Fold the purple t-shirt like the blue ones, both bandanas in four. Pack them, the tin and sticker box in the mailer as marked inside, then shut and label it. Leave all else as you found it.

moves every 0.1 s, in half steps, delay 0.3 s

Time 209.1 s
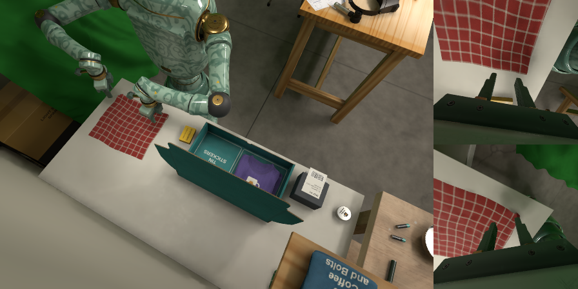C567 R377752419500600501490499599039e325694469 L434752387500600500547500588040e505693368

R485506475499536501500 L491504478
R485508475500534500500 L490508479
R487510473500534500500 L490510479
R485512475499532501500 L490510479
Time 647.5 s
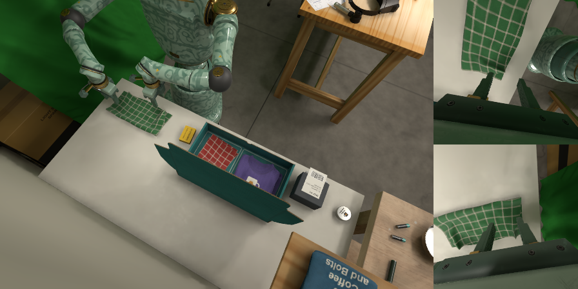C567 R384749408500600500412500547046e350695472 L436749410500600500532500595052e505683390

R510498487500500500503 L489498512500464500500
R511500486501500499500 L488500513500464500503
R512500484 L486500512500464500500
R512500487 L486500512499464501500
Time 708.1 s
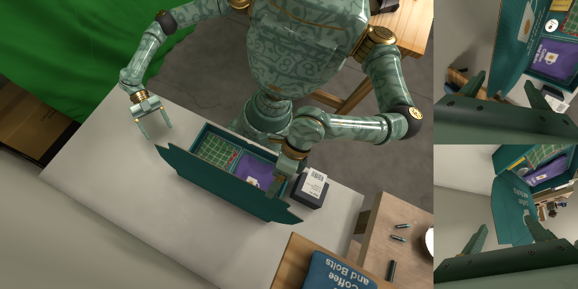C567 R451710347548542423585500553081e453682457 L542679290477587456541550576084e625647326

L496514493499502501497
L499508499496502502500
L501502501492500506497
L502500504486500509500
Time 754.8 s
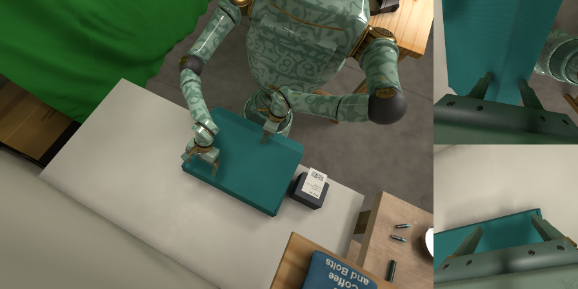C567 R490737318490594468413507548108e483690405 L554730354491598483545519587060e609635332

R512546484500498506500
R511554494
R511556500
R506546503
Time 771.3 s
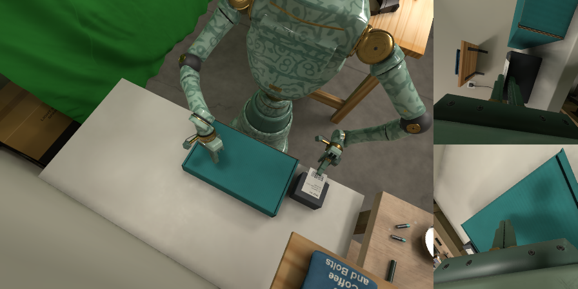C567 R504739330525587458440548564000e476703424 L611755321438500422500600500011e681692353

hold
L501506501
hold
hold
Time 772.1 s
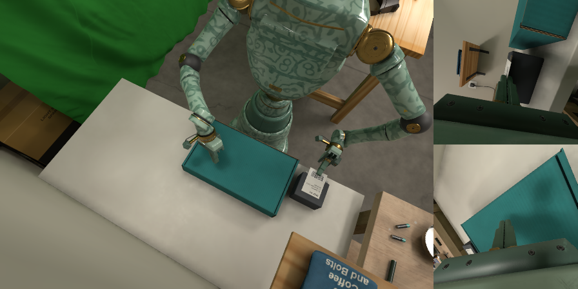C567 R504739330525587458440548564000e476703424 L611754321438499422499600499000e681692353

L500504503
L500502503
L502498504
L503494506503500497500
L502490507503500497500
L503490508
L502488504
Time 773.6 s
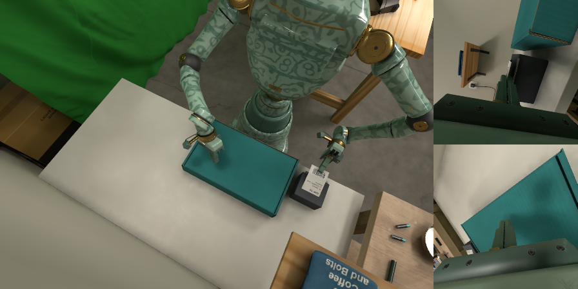C567 R504739330525587458440548564000e476703424 L611749323438501422501600501000e683688353

hold
hold
L499486501
L496472502
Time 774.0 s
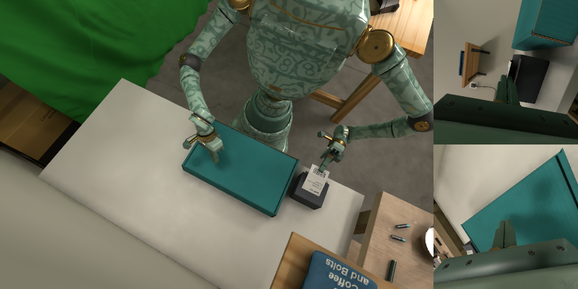C567 R504739330525587458440548564000e476703424 L611748323438501422501600501000e684687353

L490464502499500501500
L483462503
L470468508501500501500
L458478512503500500500
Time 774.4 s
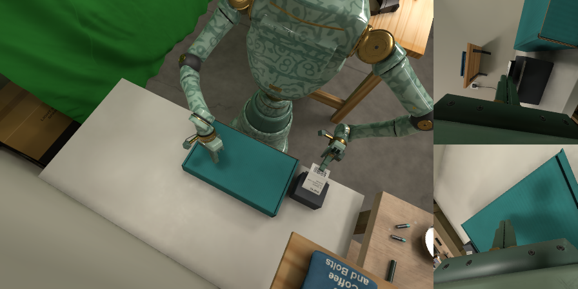C567 R504739330525587458440548564000e476703424 L611745323438501421501600501000e685685353

L441484516504502498500
L434488517504502498500e467522480
L433494519503500497500
L435496518503500497500
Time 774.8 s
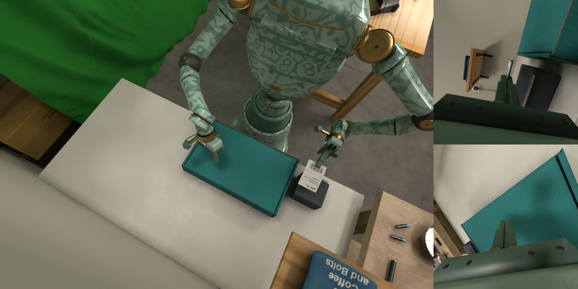C567 R504739330525587458440548564000e476703424 L601738326438503422501600503000e684685352

L438498518504500498500
L441498518504500498500
L441500518e453530488
L441500518503500497500
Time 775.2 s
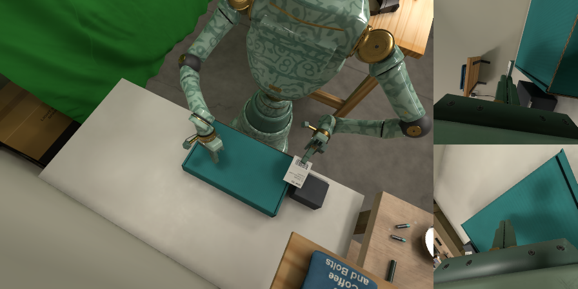C567 R504739330525587458440548564000e476703423 L588737329438505422503600505000e677690349

L440498517
L441500518504500498500
L441500518
L441500518503500500500e446528498
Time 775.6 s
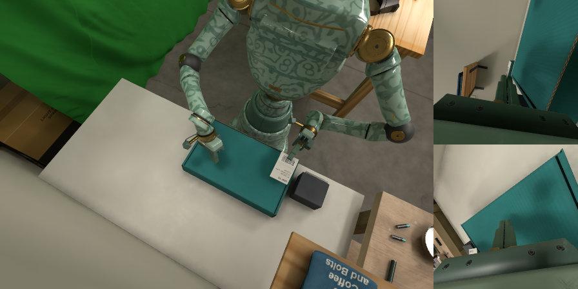C567 R504739330525587458440548564000e476703424 L575737333438508422504600507000e667697347

L441500518504500498500e445526500
L441498518e446526504
L442500520503498497500e446526507
L444502518504498498500e445524508
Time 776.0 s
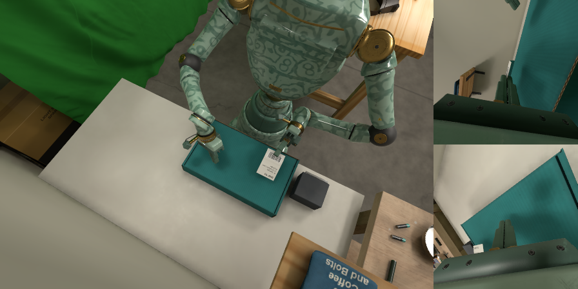C567 R504739330525587458440548564000e476703423 L560737337439511422505599510000e653706347

L442506520504500498500
L442506520504500498500
L445506520504500498500
L450508518504500498500
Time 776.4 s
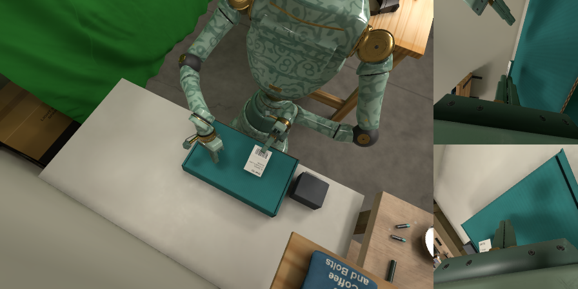C567 R504739330525587458440548564000e476703423 L548738341439513422506599512000e643710348

L461506515503500497500
L475504509e472502506
L489502506e483498500
hold
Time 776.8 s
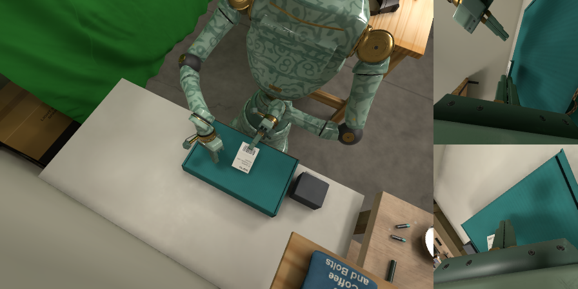C567 R504739330525587458440548564000e476703423 L536739345440516422507599515000e632715352

hold
L500498500
R501498501500500500506
R504498501503498503500 L500502500
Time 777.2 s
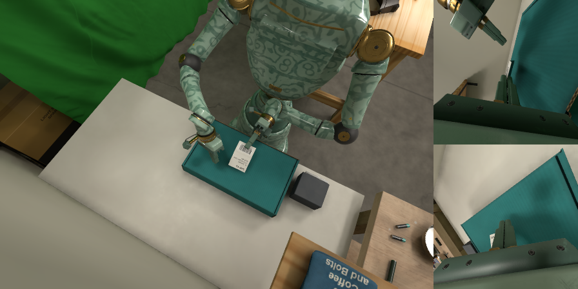C567 R504739330525587458440548564000e476703424 L534740346440517422508599515000e628716353

R510500498504494507507 L500506500
R517500497506492508500 L501508499
R521498495507490513508 L501512499
R524498495510488515500 L500512500
R525498497510488515506 L501512501
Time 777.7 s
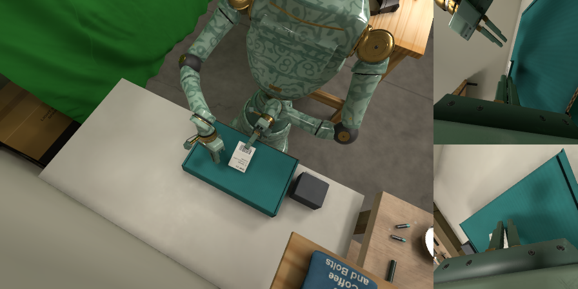C567 R505739330523589460437545564009e476702422 L534740346440517422508599515000e628716353

R527500498510488515500 L501512501
R527500498510488515505 L501510501
R527500498509490514500 L500510503
R527502498507490513504 L500508503501498501500
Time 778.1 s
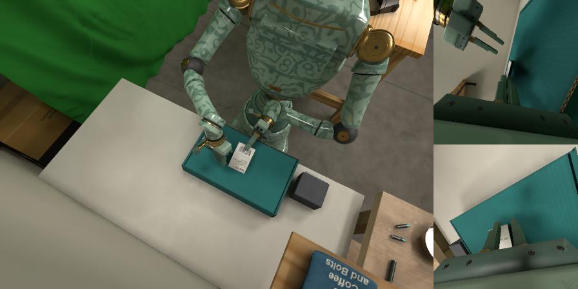C567 R510739329517593468428534561023e480700415 L534743346440517422508599515000e628716353

R527502498509490514500 L502508504
R527502498510490512505 L502506504
R528504499509490511500 L503506503
R525504499507490513500 L503508503
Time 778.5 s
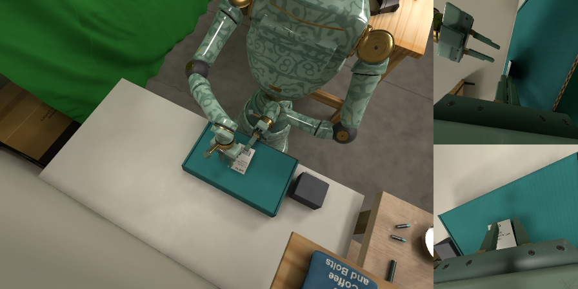C567 R516740328509597476420521556032e484697409 L534745346440517422508598516000e628717354

R521508501506492511500 L503508506
R521510501506492508503 L503510506
R521512501506494508500 L502510504
R518516501504494507500 L501510501
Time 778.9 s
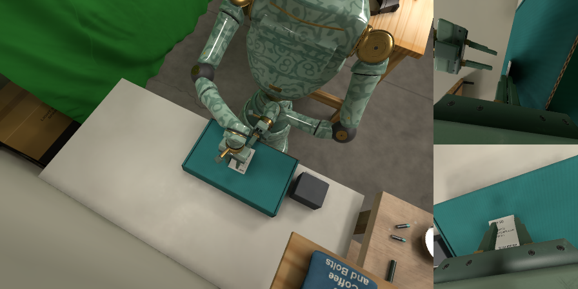C567 R522741328500599483414508550037e491694402 L535747347441517421507598516000e628718356

R514514502503496506500 L501508501
R511510503502498504500 L500504503
L500502503
hold
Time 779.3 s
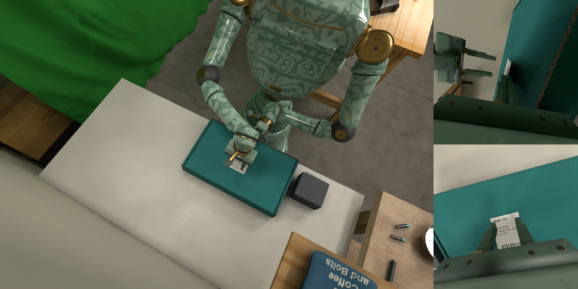C567 R526744328495599487411502547040e495694400 L535749347441517421507598516000e628718356

hold
hold
hold
hold
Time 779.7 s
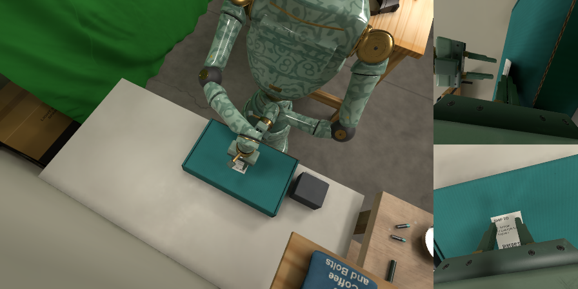C567 R527745328494599488411500546040e497695399 L535750347441517421507598516000e628719357

R499500501
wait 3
R500500500
R500504500
R501508501 L501500501499500499500
R501510501 L501502501
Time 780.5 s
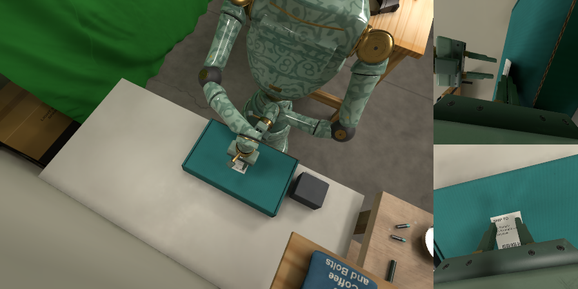C567 R527745328494599488411500546040e497695399 L535750347441517421507598516000e628719357

R501510501
R500510503
R500510503 L500500500
R501510501500498500500
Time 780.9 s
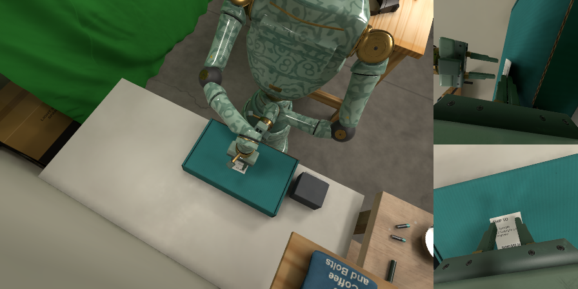C567 R527747328494599488411500546040e497695400 L535751347441517421508598516000e628719357

R501510501
R501510501 L501500501499502499500
R500510500
R500510500 L500500500500500500500
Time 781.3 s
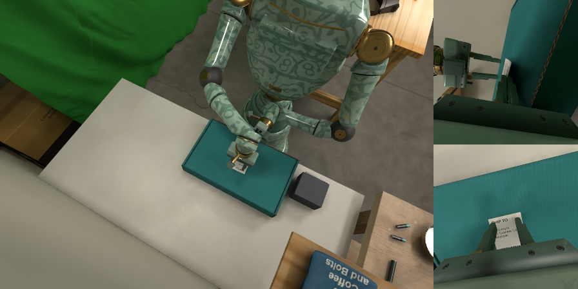C567 R527749329494599488411500545040e498696400 L535751347441517421508598516000e628719357

R501510501
R501510501
R501510501
R500512500
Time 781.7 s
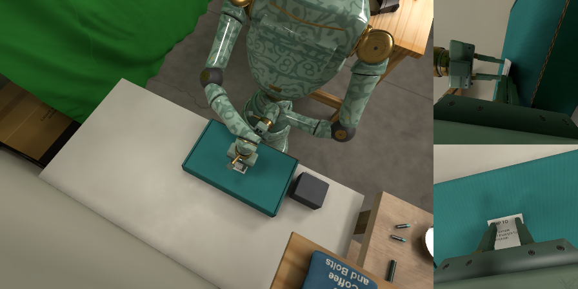C567 R527752328494599488411500545040e498697400 L535751347440517422509599515000e628719356

R500500500
hold
hold
hold
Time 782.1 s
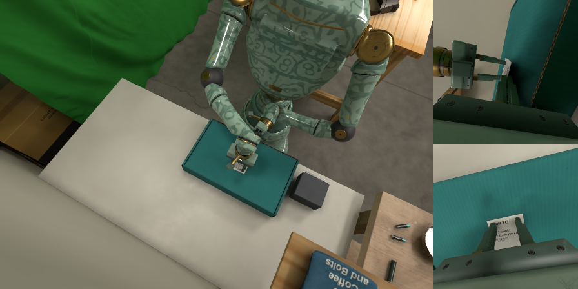C567 R527753329494599487411501545040e498698401 L535751347440517422508599515000e628718356

hold
hold
hold
R499504501
R499506501
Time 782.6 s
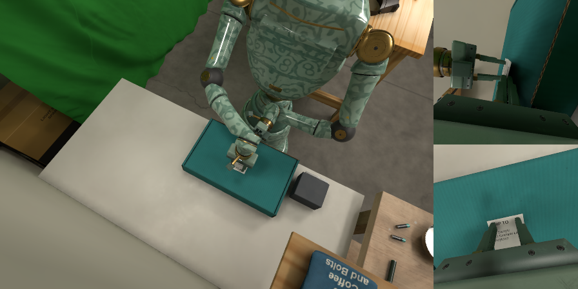C567 R527753328494599487411500545040e498698401 L535751347440517422508598515000e628719357

R499508501
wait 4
L501496501500500500508
L500494503500500500515
L500494503
L502498504
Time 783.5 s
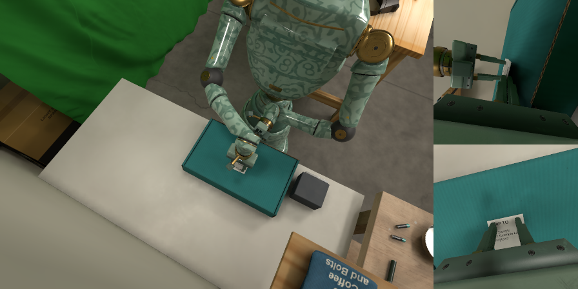C567 R527753328494599487411501545040e498698401 L535751347440517422508598515000e628719356

L502498504
hold
hold
hold
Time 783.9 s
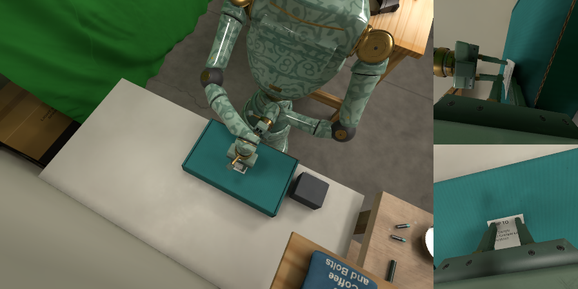C567 R527753328494599487411501545040e498698401 L535750348440517422508599515016e628718356

hold
L506498508
L513498518
L522494526
L530490532500500500506
L537482530
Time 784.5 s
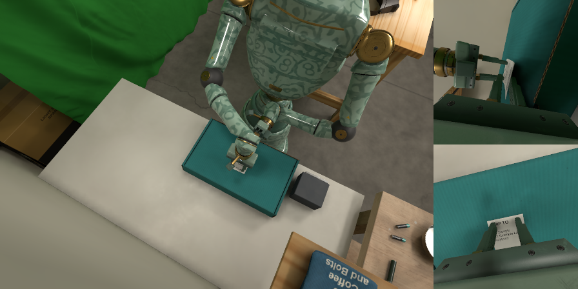C567 R527753328494599487411501545040e498698401 L536749349440517422508598515016e629719357

L544476523500500500505
L544474512500502500500e538490489
L542476499503504500505e539480479
L545476490506504500500e546474475
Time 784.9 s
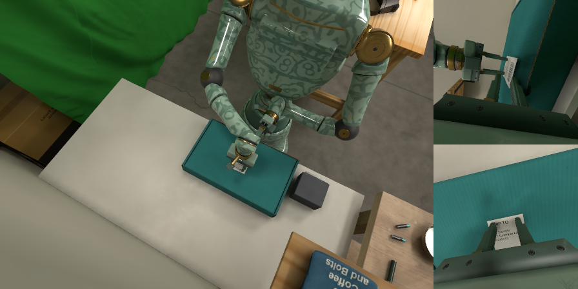C567 R527753328494599487411501545040e498698401 L542747355440517422508598516022e634721359

L548476488504506498505
L549478483504506498500
L550480479504506498504
L549482480504506498500
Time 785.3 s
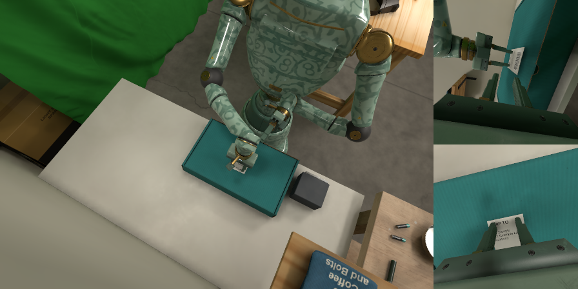C567 R527753328494599487411501545040e498698401 L552742356438520424509598518032e644717355

L549482480506506500504
L549484480506506500500e553446479
L549484480506506500504
L546486481507506498500
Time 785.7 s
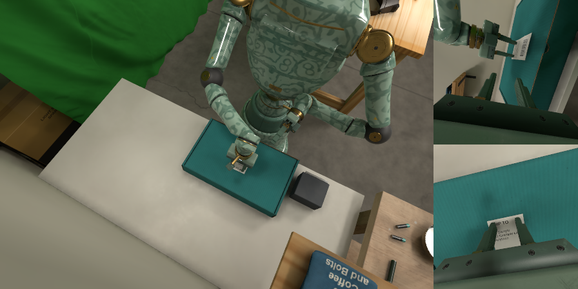C567 R527753328494599487411501545040e498698401 L564737352435523428512597521041e657708350

L543488481507506498500
L532490484504504498500
L521496490503504500500
L511498494
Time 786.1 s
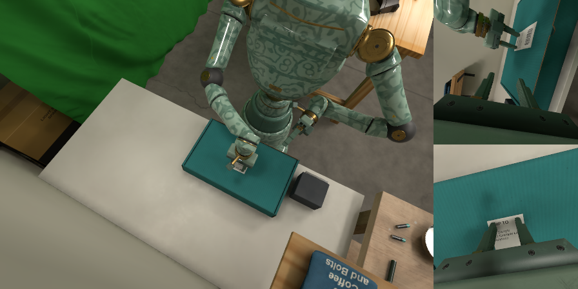C567 R527753328494599487411501545040e498698401 L575734348432527432513596525049e669695347

L504498498500500500500
hold
hold
L499500499
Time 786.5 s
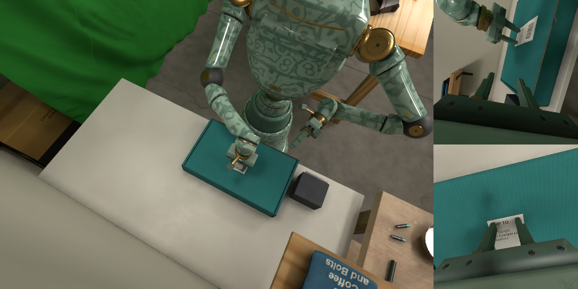C567 R527753328494599487411501545040e498698401 L580733345430529435514595527049e676688347

hold
L499502499
L499502499
L499500499
hold
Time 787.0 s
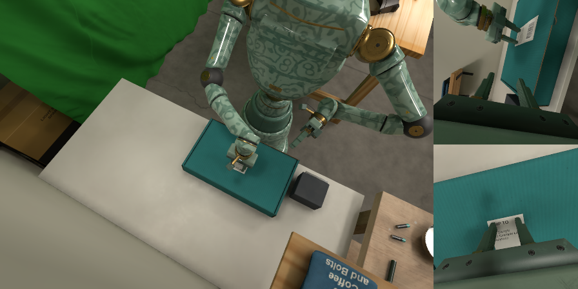C567 R527753328494599487411501545040e498698401 L580733345430529435514595527049e676688347

hold
R500498503
R502496504501502501500
R504492510 L500500500
R507488515
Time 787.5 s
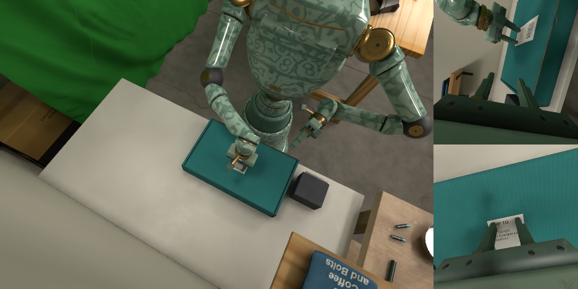C567 R527753329494599488411500545040e498698401 L580733345430529435514595527049e676689347

R509492520
R512498525
R512502525
R509504520
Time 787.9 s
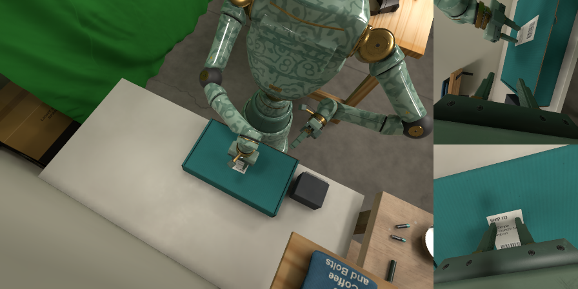C567 R529751332494599488411500546040e497698402 L580733345430529435514595527049e676688347

R507506513
R504508507
R502506504
hold
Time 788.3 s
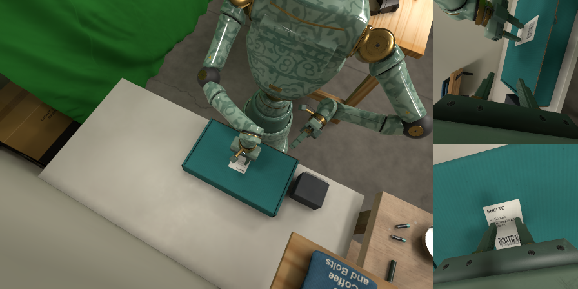C567 R531752336494599488411500546040e495700404 L580733345430529435514595527049e676688347

hold
R500500500
R500504500
R500506500
R500510500
hold
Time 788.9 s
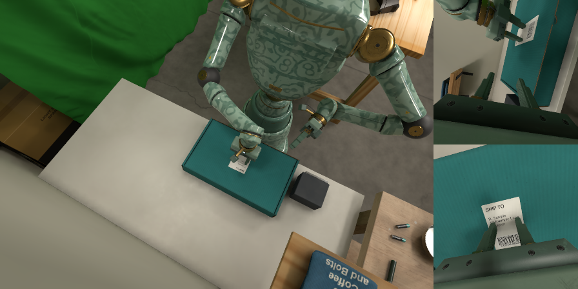C567 R531753336494599488411500546040e495701404 L580733345430529435514595527049e676688347

hold
hold
hold
R500508500
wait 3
R501498501
R503496503
R506492506500502503500
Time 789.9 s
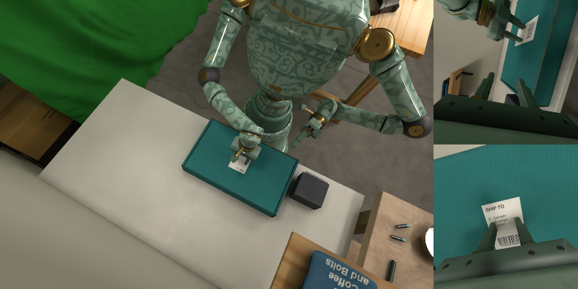C567 R531753336494599488411500546040e495701404 L580733345430529435514595527049e676689347

R506490511
R509492517
R510496521
R513500524
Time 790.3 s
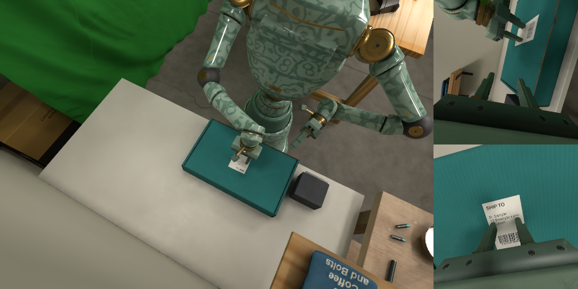C567 R532752337493599488411499546040e495700404 L580733345430529435514595527049e676689347

R513500524
R510502521
R506504517
R506506511
